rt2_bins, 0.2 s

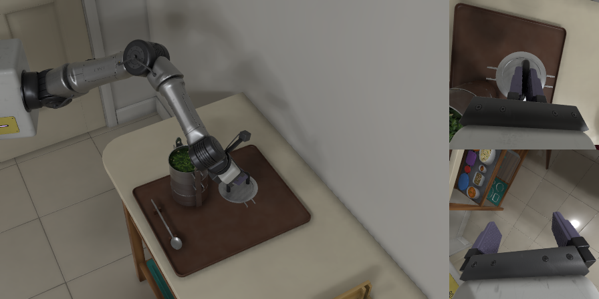R 542 -8 198, 15 54 -83, 88 -46 -14, 94. L 426 754 152, -19 54 -82, 94 33 0, 11. Base. Camera 1509 548 1372, -70 11 -71, 15 99 0

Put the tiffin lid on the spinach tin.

0 128 128 128 128 128 128 0 100 146 144 128 128 128 255 128 128 128
